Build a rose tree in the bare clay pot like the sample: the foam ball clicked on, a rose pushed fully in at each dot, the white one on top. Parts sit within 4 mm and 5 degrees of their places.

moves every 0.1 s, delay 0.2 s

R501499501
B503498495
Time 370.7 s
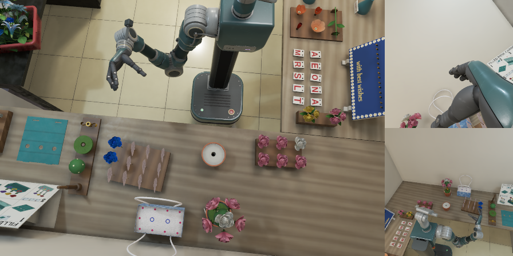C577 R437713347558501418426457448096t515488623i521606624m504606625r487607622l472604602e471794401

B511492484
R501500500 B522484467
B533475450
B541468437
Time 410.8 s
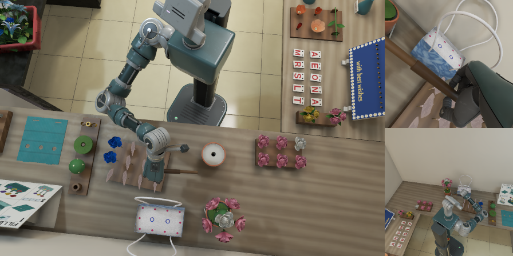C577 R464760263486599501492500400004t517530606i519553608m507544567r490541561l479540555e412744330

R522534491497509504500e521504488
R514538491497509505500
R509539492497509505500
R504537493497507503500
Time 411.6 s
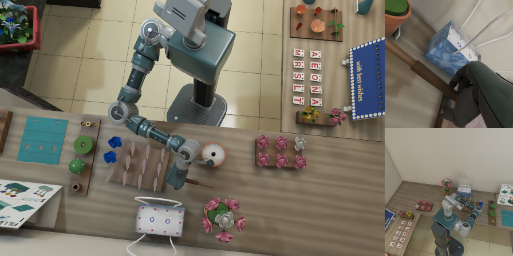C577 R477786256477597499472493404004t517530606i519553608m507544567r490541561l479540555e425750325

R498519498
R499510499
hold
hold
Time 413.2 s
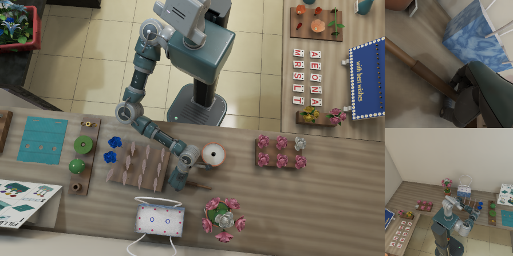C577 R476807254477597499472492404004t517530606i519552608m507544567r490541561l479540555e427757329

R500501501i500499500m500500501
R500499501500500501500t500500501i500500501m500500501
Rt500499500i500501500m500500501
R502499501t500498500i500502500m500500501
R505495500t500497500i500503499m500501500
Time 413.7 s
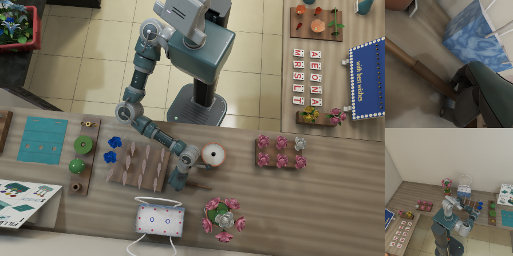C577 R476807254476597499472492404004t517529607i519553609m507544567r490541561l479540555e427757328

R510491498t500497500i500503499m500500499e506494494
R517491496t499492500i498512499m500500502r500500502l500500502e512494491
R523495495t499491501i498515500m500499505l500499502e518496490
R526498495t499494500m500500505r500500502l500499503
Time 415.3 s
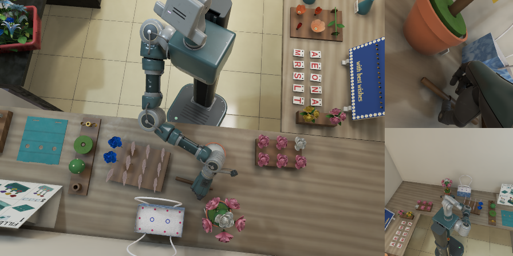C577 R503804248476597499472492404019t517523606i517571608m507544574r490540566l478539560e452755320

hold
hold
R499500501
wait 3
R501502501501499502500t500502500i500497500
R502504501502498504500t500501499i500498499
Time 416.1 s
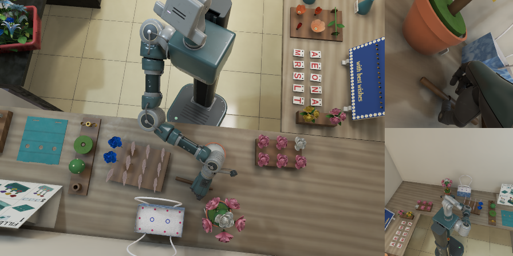C577 R502804248476597499472492404019t517523606i517571608m507544574r490540566l478539560e452755320

R503505501504497507500t500502499i500497499m500500498r500501498l501501498e512493496
R504506501505497508500t500499500i500499500m500500501r500501500l501500500
R504506500504497506500t500501500i500498500m500500499r500500499l500500499
R502506501502498504500i500500501m500500501r500500501l500500501
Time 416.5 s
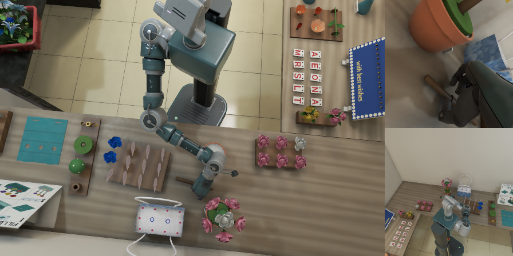C577 R503806248468595503476495403016t517525606i517568607m507544573r490541565l479539559e456753319

R500506501501499502500i500499500
R500506501i500501500r500500501
R500506501t501501500
Rt501504501i500496501
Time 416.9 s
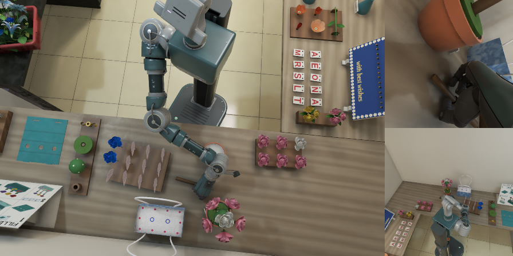C577 R503808248465594504478496403014t516526605i517567607m507544574r490541566l479539560e458753319

hold
hold
R500506502t501503501i500496501
Ri501496501
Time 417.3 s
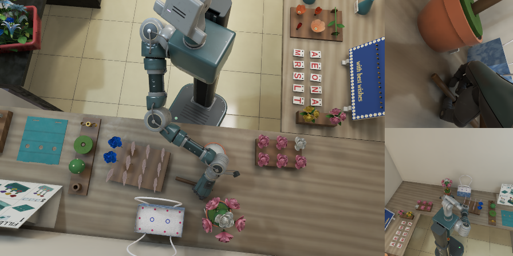C577 R503808248465594504478496403011t516528606i518565607m507544574r490540566l479539560e458753319

Rt502503501i501496501
Rt502503501i501496501
R500506502501500501500t502503501i500496501
Rt502503501i500496501
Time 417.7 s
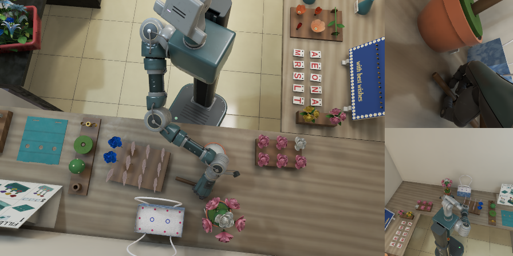C577 R504808248465594504478496403007t516531606i518562607m507544574r490540566l479539560e458753319

Rt502503500i500496501
Rt502503500
Rt501503501i500496501
Rt501500500i500500501
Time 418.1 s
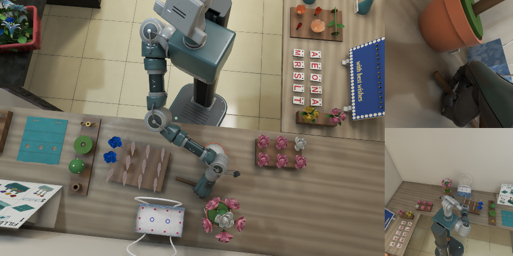C577 R504808248465593504478496403002t516534606i518559607m507544574r490540566l479539560e459753319

Ri500499500m500500498r500500497l500500498
Rt501501500i500498500m500500497
Rm500500497r500500497l500500497
Rm500500497r500500497
hold
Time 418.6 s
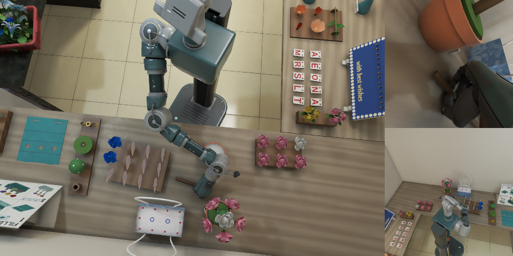C577 R504808248465593504478496403002t516534605i518558606m507544571r490540563l478539558e459753319

Rm500500498r500501498l501501498
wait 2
R499499502499500497500
R498492501498500494500
R498488501497500492500
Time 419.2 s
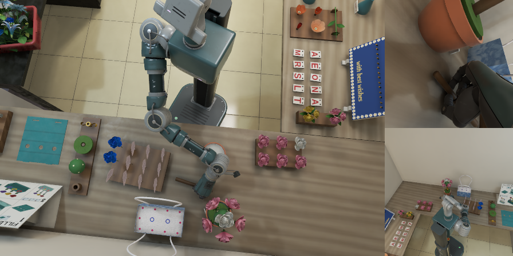C577 R504808248465593504478496403002t516535605i518559606m507544568r490541560l479540555e458753319

R499486501497500491500t501502499i501497499
R500486501497500490500
R500486501497500490500t500502499
R499485501496500488500e479500503
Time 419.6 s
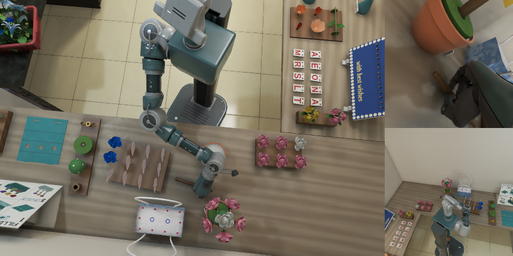C577 R504803248478597500478495403002t517534606i519557607m507544568r490541560l479540555e451754320

R499483501495500485500e474496502
R498480501494500483500e470493502
R499478502494500482500e469491503
R498478502494500481500e468491505
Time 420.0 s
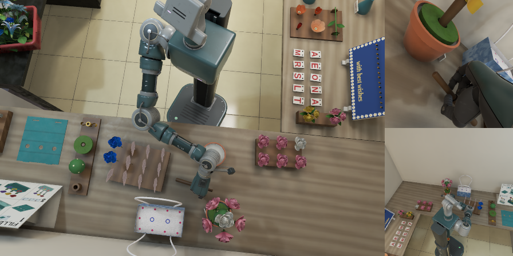C577 R504796247497600493476493403001t517534606i519557607m507544568r490541560l479540555e441753321

R497479502495500481500e468490506
R496481503495499481500e467492509
R495481503495499481500e470499513
R495481503494499481500e473507517
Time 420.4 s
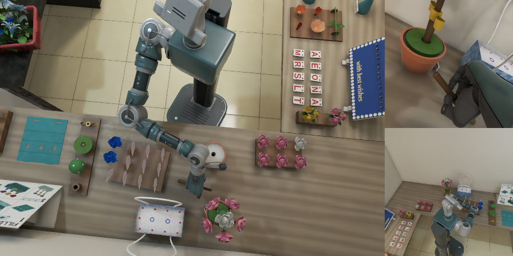C577 R504787248523596486475491404001t517534606i519557607m507544568r490541560l479540555e428749323

R495481503494499482500
R495483504495499483500
R496486503496499486500
R498490502497499489500
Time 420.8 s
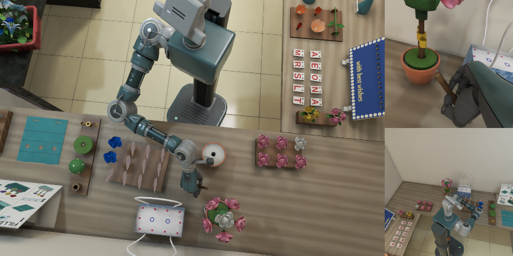C577 R502779248546586479474490404001t517534606i519557607m507544568r490541560l479540555e418752330

R500493501497499493500
R500497501499499496500
hold
R501500500500500500500
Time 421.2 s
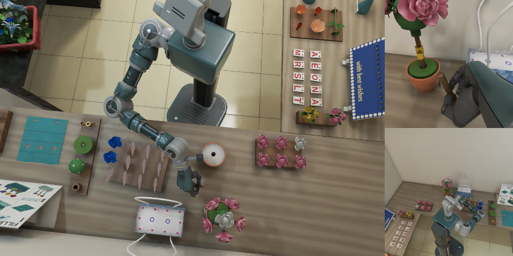C577 R502776249556580476474490404001t517534606i519557607m507544568r490541560l479540555e415755334

hold
R501500501
R500497501500500498500
R500493502500499495500
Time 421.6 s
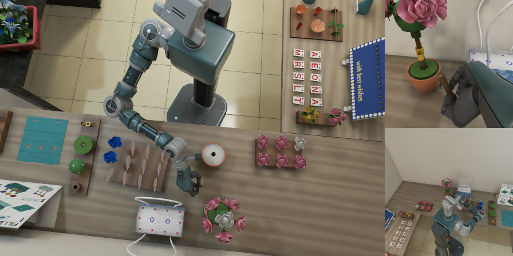C577 R501776249556579477474490404001t517534606i519557607m507544568r490541560l479540555e415755334

R499487503500498490500
R498482504499497486500
R496477505499496482500e485501513
R496476505499496481500e485500513
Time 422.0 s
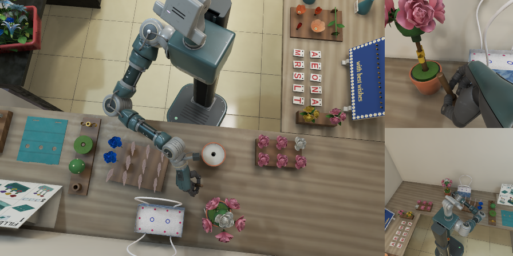C577 R501771250566572478475493403001t517534606i519557607m507544568r490541560l479540555e413756337

R496474505499496480500
R498475505500496480500
R499476507499496480500
R502478510499497480500
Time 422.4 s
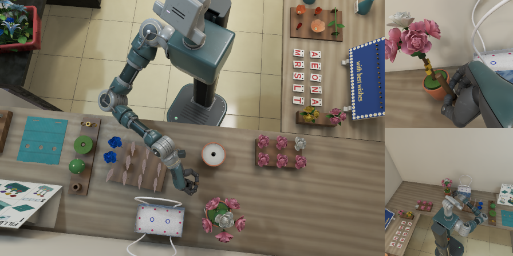C577 R500762252582554481479497402001t517534606i519557607m507544568r490541560l479540555e407757342

R506481515498497480500
R511483520497498480500
R514486522497499481500
R514488521497499482500
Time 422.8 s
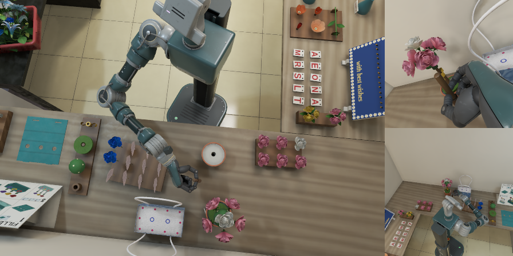C577 R501752256594529484483500401001t517534606i519557607m507544568r490541560l479540555e406763348

R514490521498499489500
R514495522500499498500
R516497524501500506500
R517500524501500511500e505504500
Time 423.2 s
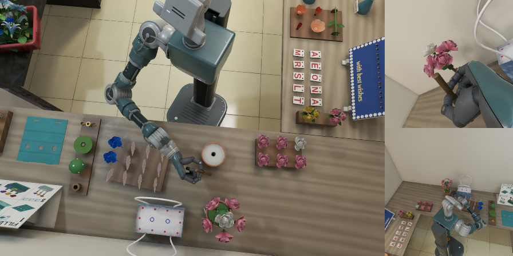C577 R506747265598509485484500401001t517534606i519557607m507544568r490541560l479540555e411772355

R518500525501500512500
R517500524502499512500
R516501523502499511500
R514502521501500509500
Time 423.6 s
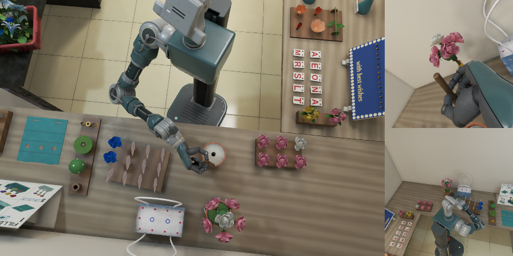C577 R512747275596523485484500401001t517534606i519557607m507544568r490541560l479540555e414774354

R512503519501500507500
R511503517501500505500
R508502512
hold
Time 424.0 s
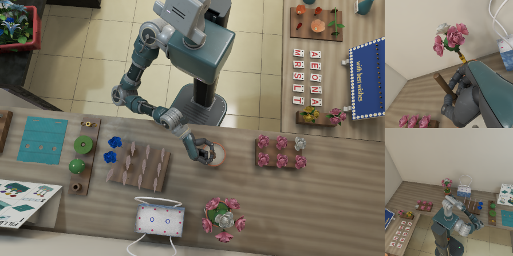C577 R517749283593534485484500401001t517534606i519557607m507544568r490541560l479540555e416775353

R503500502500499501500
R502500500
hold
hold
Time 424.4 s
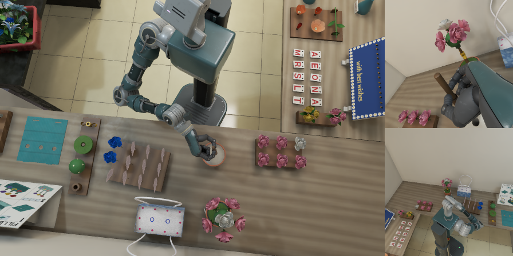C577 R518749285592536486485500401001t517534606i519557607m507544568r490541560l479540555e417775353

hold
R502500501
R503500500
hold
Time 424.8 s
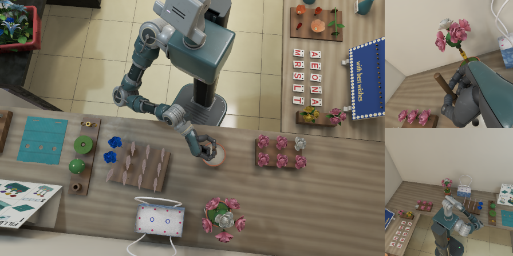C577 R518749285592536486485500401001t517534606i519557607m507544568r490541560l479540555e417775353

hold
hold
R503504501500500502500
R504507501500500505500
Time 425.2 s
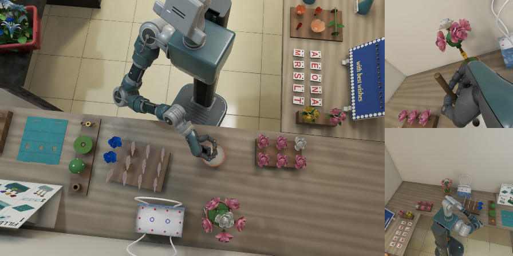C577 R519749285592536486485500401001t517534606i519557607m507544568r490541560l479540555e417776353

R506510500500500507500
R506510500500501508500
R505509500500500507500e501496493
R504506501499500505500e499496495
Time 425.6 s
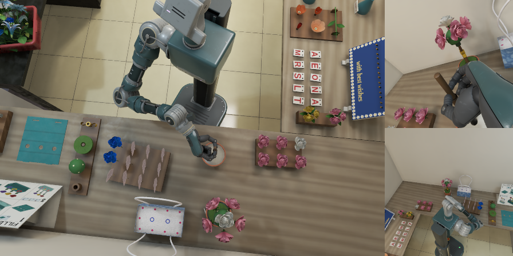C577 R520752285590542486485499401001t517534606i519557607m507544568r490541560l479540555e418775351

hold
hold
hold
R502502500501500500500
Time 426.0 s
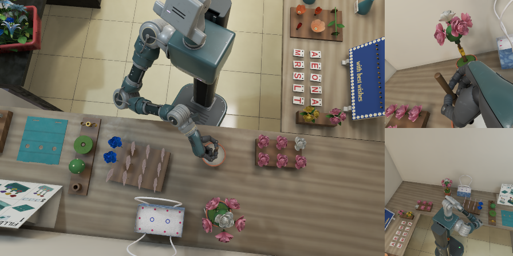C577 R521755285587547485485498401001t517534606i519557607m507544568r490541560l479540555e418774350

R502504500502500501500
R502507500
R501507500
R501508500
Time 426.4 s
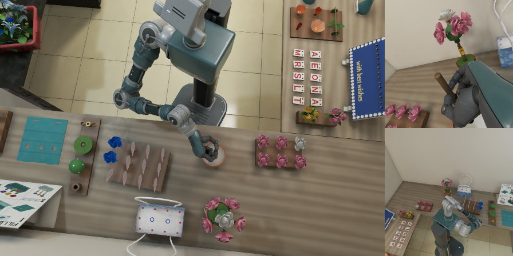C577 R521756285587548486485499401001t517534606i519557607m507544568r490541560l479540555e418774350

R501507501
hold
hold
hold
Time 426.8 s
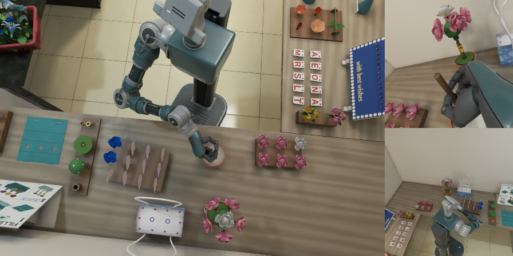C577 R521759285587548486485499401001t517534606i519557607m507544568r490541560l479540555e418775352

R501506500
R501512500
R502517501
R502517501
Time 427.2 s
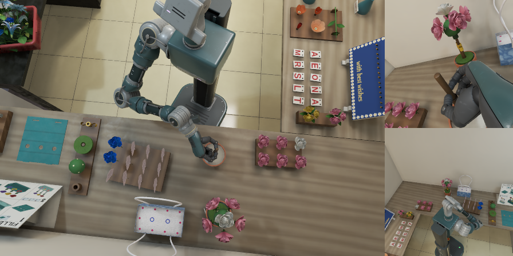C577 R521762284587548486485499401001t517534606i519557607m507544568r490541560l479540555e418776353

R502515501
R501511500t500501500i500498499
R501506500i500499500
Rt500499500i500501500
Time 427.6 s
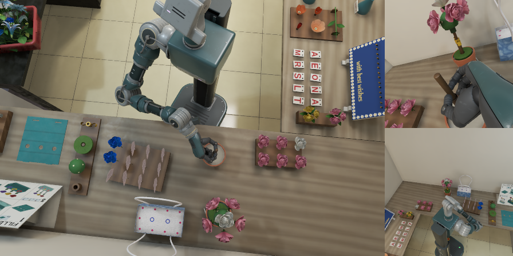C577 R521767284587548486485499401002t517534606i519557607m507544568r490541560l479540555e419779356

hold
Rt500497500i500502499
Rt500497501i500503500
Rt500494500i499507500m500500501r500500501l500500501
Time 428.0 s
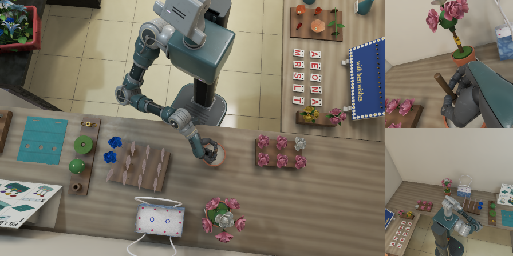C577 R521768284587548486485499401004t517532606i519559607m507544568r490541560l479540555e419779357

Rt500491501i499511500m500500503r500500502l500500502
Rt500493500i498509500m500500504r500498503
Rt500497499m500500504r500499503l500500502
Rt500500499
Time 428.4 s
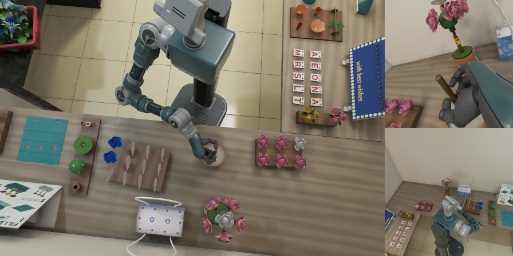C577 R521768284587548486485499401018t516523607i518569607m507543571r490541562l479540556e419779357

Rr500500502l500500502
Rm499500501
Rr500500502l500499501
Rm500500501
hold
R498496501l500499501
R492487502e489490496
R484476503t499494500i499506500
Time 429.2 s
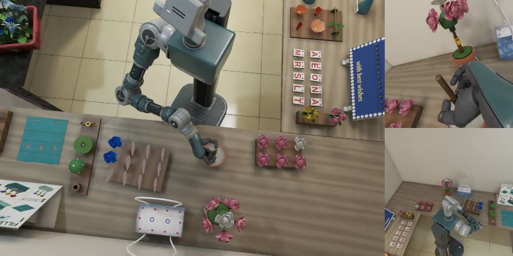C577 R521767284587548486485499401019t517523606i517571607m506543574r491540566l478539559e418779357

R478467503t498488505i498511505
R471467502501502502500t498485512i498515513
R462471499501506505500t499486516i499513516
R454478495502509508500t499483512i500515511e470472502
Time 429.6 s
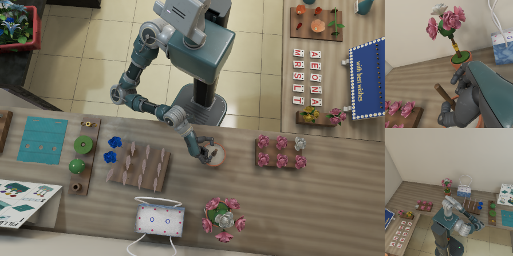C577 R513757285587548486484499401031t515515609i515579611m506543574r491540566l478539560e410771355

R449484492502509508500t503483506i501515504e467471509
R446488490502507506500t503486500i501512499e466473517
R445492490501506505500t500492499i500507499e468476523
R445494490501506505500e471477526
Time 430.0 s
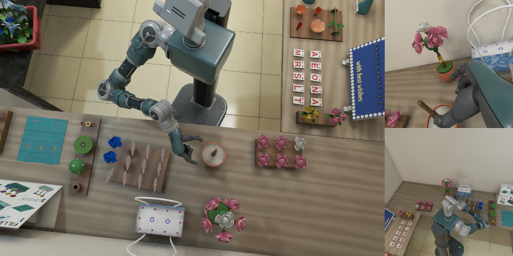C577 R491749283579557477472500404067t517492624i515603625m506543574r491540566l478539560e398761358

R445495491501506505500i500503499
R445496493502505504500
R444498495502505504500
R444499496501505504500
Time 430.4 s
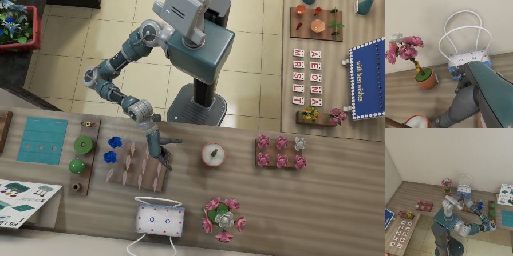C577 R468747279573562472465500406072t515488623i515606624m506543574r491540566l478539560e387752369

R444500498501505504500
R444501500502505504500
R444501502502504504500
R444502504502504504500e490482531
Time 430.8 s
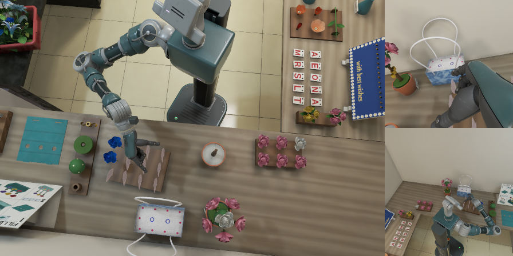C577 R447747278569566469459500409072t515488623i515606624m506543574r491540566l478539560e381745382

R445503506502505504500e491482532
R445504509502505504500
R446505512502505504500
R446507514502505503500
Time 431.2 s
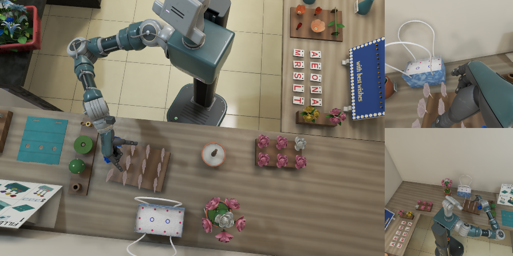C577 R421748280562571467453500412072t515488623i515606624m506543574r491540566l478539560e377738394

R447508516502505504500
R448509518502505504500
R449510521502505504500
R450512523502505504500
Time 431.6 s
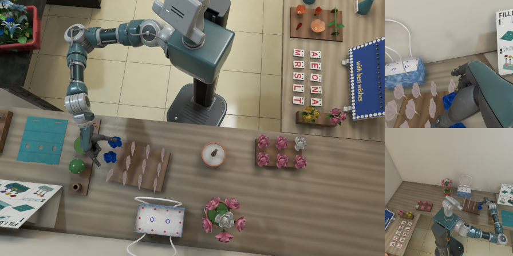C577 R401751285557574465448500415072t515488623i515606624m506543574r491540566l478539560e377733405

R451514524503506504500
R453516525503506504500
R455519526503506504500
R457523527503506505500
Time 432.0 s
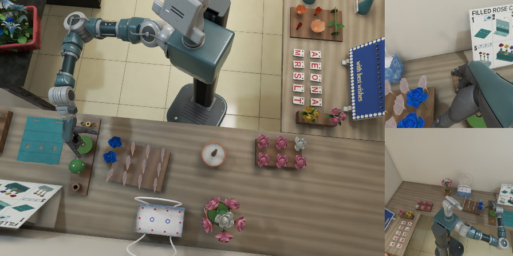C577 R380757294551578463442500419072t515488623i515606624m506543574r491540566l478539560e378729415

R459527527504507505500
R466531524505507505500
R475534519504507505500
R485531512504507504500
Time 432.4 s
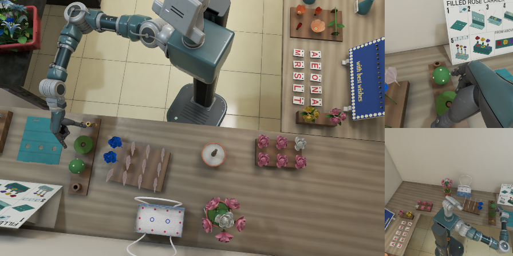C577 R362767305543583463435500424072t515488623i515606624m506543574r491540566l478539560e379726422

R493524506503505503500
R499515502502503502500
hold
hold
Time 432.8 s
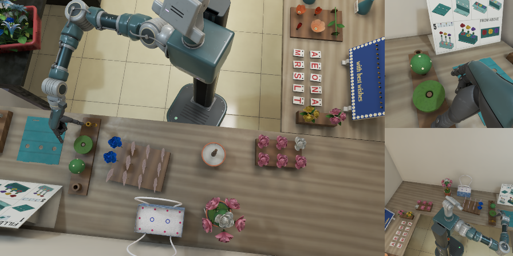C577 R355779309536586464429500430072t515488623i515606624m506543574r491540566l478539560e380727423

R502499500
hold
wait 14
R506504493
R511510484
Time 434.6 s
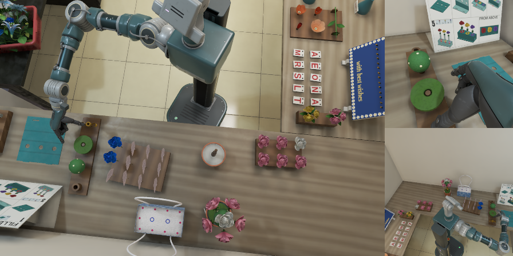C577 R355780309535587464428500430072t515488623i515606624m506543574r491540566l478539560e380727423

R517518476e497517480
R518521475
R515523480
R510523488500501501500
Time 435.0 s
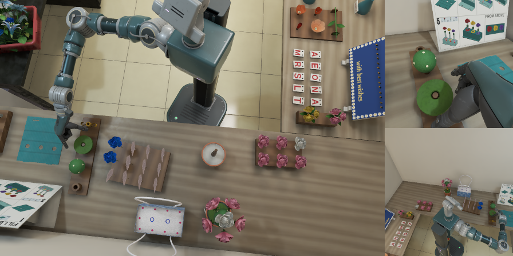C577 R360786301535586464428500430072t515488623i515606624m506543574r491540566l478539560e379733416

R505521495
R503516498
R502509500
hold
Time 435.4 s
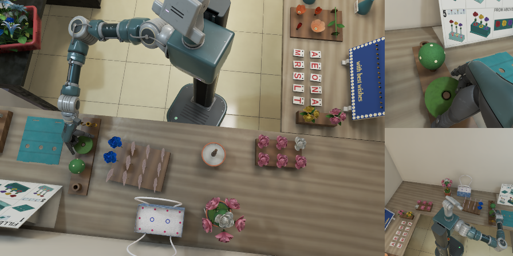C577 R363795297535587464428500431072t515488623i515606624m506543574r491540566l478539560e379738412

hold
Rt500502501i500497501
Rt500508501i500492502
Rt500511501i500489501
Rt500507502i500495502m500500499r500500499l501501499
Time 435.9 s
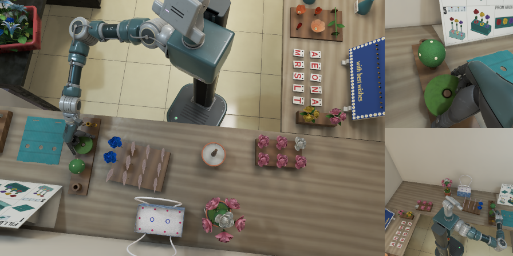C577 R363795298534587464428500431068t515490624i515602625m506543574r491540566l478539560e379738412

Rt500507503i500496502m500500497r500500497l501501497
R501500500i500494502
Rt499505501m500500497r500500497l500500497
Ri500494502m500500497r500500497
